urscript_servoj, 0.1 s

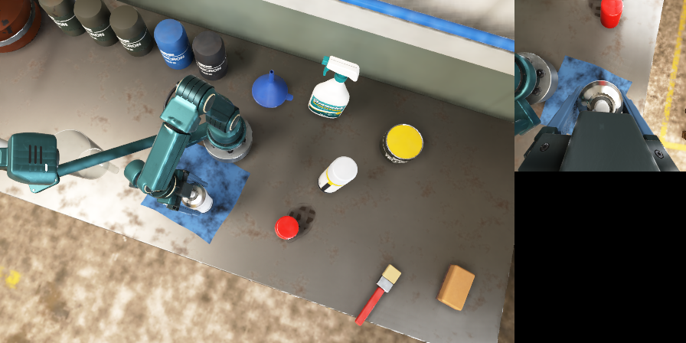R joints 57 8 109 23 71 -117, 151 -145 1030, 24 30 -92, 77 -63 0, 66. Camera 322 -69 1913, -19 10 -98, 44 90 1
servoj([0.9948, 0.1456, 1.9048, 0.3960, 1.2426, -2.0393])
rq_move(46)

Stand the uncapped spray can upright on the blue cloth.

servoj([1.0038, 0.1529, 1.9210, 0.3913, 1.2195, -2.0485])
rq_move(78)
